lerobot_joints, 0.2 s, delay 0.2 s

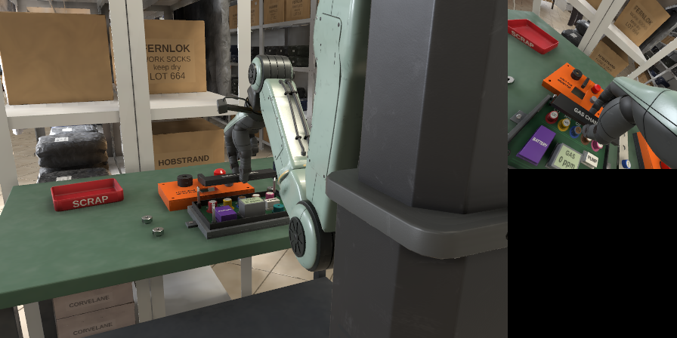R joints 4 3 131 4 -97 -5, 535 4 94, 0 0 -100, 100 5 0, 13, tips 19 33 149, 21 77 150, 8 54 76, -13 51 67. Torso joints 661. Base. Camera -326 281 367, 90 -33 -28, -34 -94 0
{"j1.pos": 3.7, "j2.pos": 3.4, "j3.pos": 130.9, "j4.pos": 4.0, "j5.pos": -97.3, "j6.pos": -4.8, "grip.pos": 11, "thumb_x.pos": 19.3, "thumb_y.pos": 33.4, "thumb_z.pos": 148.6, "index_x.pos": 20.6, "index_y.pos": 77.0, "index_z.pos": 150.0, "middle_x.pos": 8.4, "middle_y.pos": 54.0, "middle_z.pos": 76.3, "ring_x.pos": -13.4, "ring_y.pos": 51.5, "ring_z.pos": 67.5, "t1.pos": 661.0, "forward.pos": 0.0, "left.pos": 0.0, "turn_left.pos": 0.0}

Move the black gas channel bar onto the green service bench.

{"j1.pos": 0.3, "j2.pos": 14.7, "j3.pos": 115.8, "j4.pos": 2.0, "j5.pos": -93.6, "j6.pos": -2.6, "grip.pos": 0, "thumb_x.pos": 20.5, "thumb_y.pos": 47.8, "thumb_z.pos": 145.2, "index_x.pos": 22.6, "index_y.pos": 63.1, "index_z.pos": 146.1, "middle_x.pos": 8.4, "middle_y.pos": 54.0, "middle_z.pos": 76.3, "ring_x.pos": -13.4, "ring_y.pos": 52.3, "ring_z.pos": 66.8, "t1.pos": 661.0, "forward.pos": 0.0, "left.pos": 0.0, "turn_left.pos": 0.0}
